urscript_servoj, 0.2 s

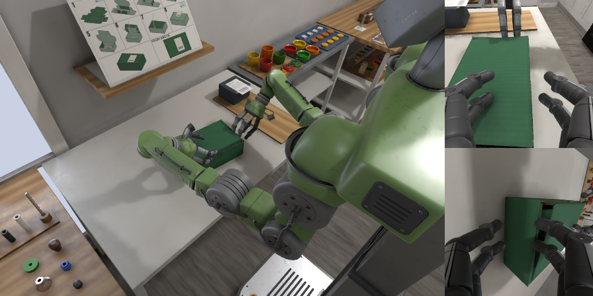R joints 15 0 60 38 94 -133 -46, 538 -139 869, 2 71 -71, 0 71 71, 46, tips 18 -30 147, 18 32 147, -18 30 146, -18 -30 147. L joints 8 3 72 17 101 -130 40, 537 59 917, -10 -81 -57, -99 13 -1, 70, tips 18 43 147, 18 -43 147, -18 -46 147, -18 39 147. Torso joints 676. Base. Camera -22 551 1703, 48 -50 -72, -70 -71 3
servoj([0.2566, -0.0072, 1.0509, 0.6664, 1.6453, -2.3197, -0.7972]) # right
rq_move(162) # right
set_thumb([0.018, -0.030, 0.147]) # right
set_index([0.018, 0.032, 0.147]) # right
set_middle([-0.018, 0.030, 0.146]) # right
set_ring([-0.018, -0.030, 0.147]) # right
servoj([0.1339, 0.0501, 1.2568, 0.3053, 1.7712, -2.2694, 0.6985]) # left
rq_move(114) # left
set_thumb([0.018, 0.043, 0.147]) # left
set_index([0.018, -0.043, 0.147]) # left
set_middle([-0.018, -0.046, 0.147]) # left
set_ring([-0.018, 0.039, 0.147]) # left
set_torso([0.676])
set_base([0.000, 0.000, 0.0000])

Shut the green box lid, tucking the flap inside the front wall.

servoj([0.2488, -0.0060, 1.0316, 0.6743, 1.6068, -2.3085, -0.8110]) # right
rq_move(192) # right
set_index([0.018, 0.001, 0.137]) # right
set_middle([-0.018, 0.026, 0.146]) # right
set_ring([-0.018, -0.030, 0.146]) # right
servoj([0.1324, 0.0588, 1.2391, 0.2755, 1.7695, -2.2825, 0.7219]) # left
rq_move(115) # left
set_middle([-0.018, -0.041, 0.147]) # left
set_ring([-0.018, 0.043, 0.147]) # left
set_torso([0.675])
set_base([0.000, 0.000, 0.0002])
